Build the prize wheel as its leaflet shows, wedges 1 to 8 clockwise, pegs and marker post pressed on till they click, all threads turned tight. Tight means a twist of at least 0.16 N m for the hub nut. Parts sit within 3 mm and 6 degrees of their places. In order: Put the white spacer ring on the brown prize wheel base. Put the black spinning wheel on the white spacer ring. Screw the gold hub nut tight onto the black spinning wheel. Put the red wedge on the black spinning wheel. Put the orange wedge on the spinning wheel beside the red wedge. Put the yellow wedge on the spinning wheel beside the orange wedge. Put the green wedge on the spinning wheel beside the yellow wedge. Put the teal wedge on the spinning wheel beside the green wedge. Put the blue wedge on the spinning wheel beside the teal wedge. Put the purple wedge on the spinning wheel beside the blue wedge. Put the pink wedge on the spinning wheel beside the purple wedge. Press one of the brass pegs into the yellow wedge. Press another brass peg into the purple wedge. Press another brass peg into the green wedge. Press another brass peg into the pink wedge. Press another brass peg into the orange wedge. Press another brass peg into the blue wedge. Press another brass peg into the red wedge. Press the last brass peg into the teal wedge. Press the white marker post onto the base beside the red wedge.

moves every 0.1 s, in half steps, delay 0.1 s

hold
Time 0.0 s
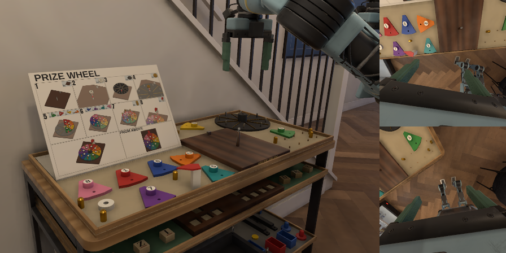C517 R644519512500600500593500535110e711492538 L538526470499600501593500535110e551493397

Re493512504
Re484528509
Re478538510
Re477538509
hold
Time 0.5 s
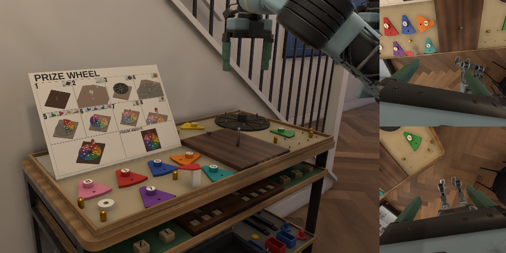C517 R644519512500600500593500536110e708497539 L538526470499600501593500535110e551493397

hold
hold
B501502502
B504506505
B507511510
B510517515
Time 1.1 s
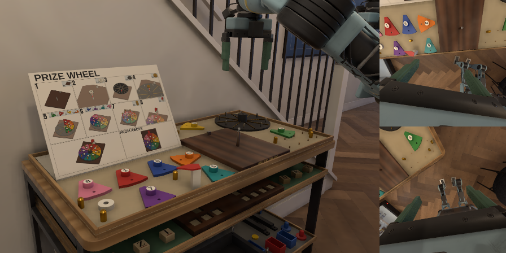C517 R642519512499600500593500536110e704500540 L537525469499600501593501536110e550493396

B512522520
B515527523
B517530526
B519533529
B520534531
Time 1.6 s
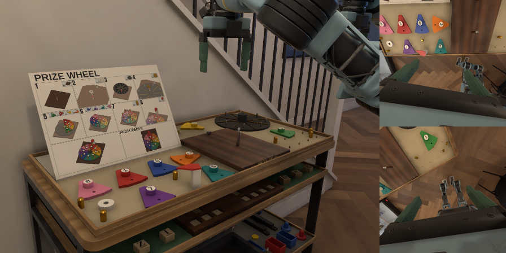C517 R622519510499600500590500543110e681500544 L520526460499600501590501543110e538493388

B520536532
B520537532
B520536531
B520534531
B518532529
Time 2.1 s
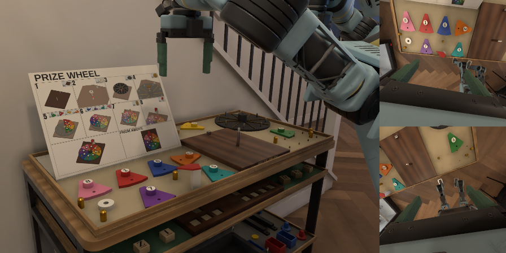C517 R590519505500600500584500554110e645500545 L495526442499600501584500554110e522493373

B517530526
B515526523
B512521519
B509516515
B507511510
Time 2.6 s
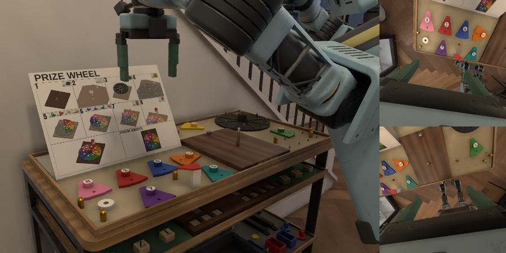C517 R565519498500600500579500562110e617500543 L476526427499600500579500562110e511493361

B504506505
hold
hold
hold
hold
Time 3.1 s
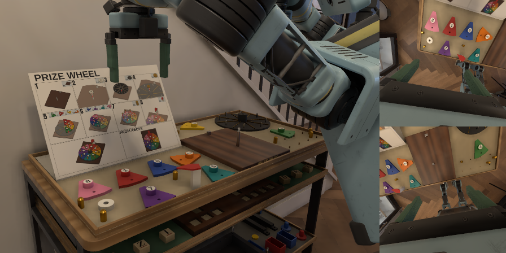C517 R561519496500600500578500563110e611500543 L473526424499600500578500563110e509493358

hold
E498502
E483516
E459538
E439556
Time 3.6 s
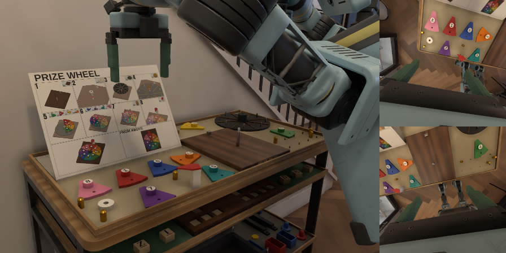C517 R561519496499600500578500563110e611500543 L473526424499600500578500563110e509493358

E438557
E457539
hold
hold
hold
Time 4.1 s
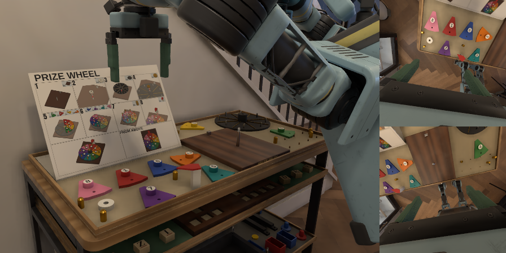C517 R561519496500600500578500563110e611500543 L473526424499600500578500563110e509493358

hold
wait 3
L499500498
L498502496
L496504493
L493504488e504504491
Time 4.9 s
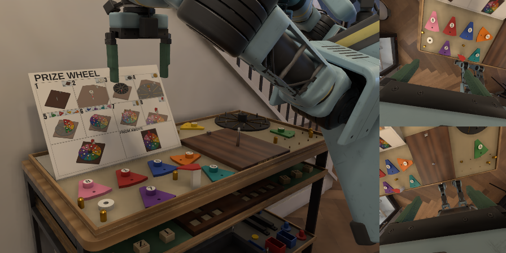C517 R561519496500600500578500563110e611500543 L473526423499600500578500563110e509493358

L491506484503500501500e507506487
L490508481e506510485
L489512479e506514485
L487514475502500499500e506514485
L487516473e506520481
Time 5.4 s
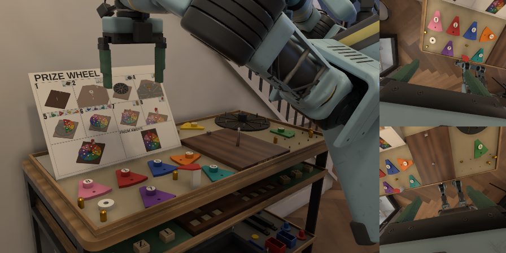C517 R561519496500600500578500563110e611500543 L470528418499600502578500563110e510495355

L487518471503502501500e506520481
L487522471503504501500
L487524471504504498500
L484530470504504498500e504528482
L485532472502504499500e504532482
